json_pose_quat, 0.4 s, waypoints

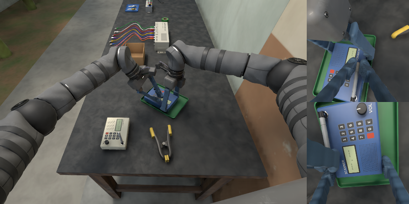R 563 -205 34, -6 6 -100, 66 -74 -9, 99. L 568 -148 69, -21 -55 -81, -68 67 -29, 6. Camera 95 -17 622, 63 -14 -77, -22 -98 0
{"right": {"position": [0.563, -0.205, 0.034], "rotation": [0.040, -0.933, -0.356, 0.016], "gripper": 0.099}, "left": {"position": [0.568, -0.148, 0.069], "rotation": [0.203, 0.328, -0.892, 0.236], "gripper": 0.006}}

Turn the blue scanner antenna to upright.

{"right": {"gripper": 0.089}, "left": {"position": [0.581, -0.136, 0.102], "rotation": [0.151, 0.387, -0.879, 0.233], "gripper": 0.004}}
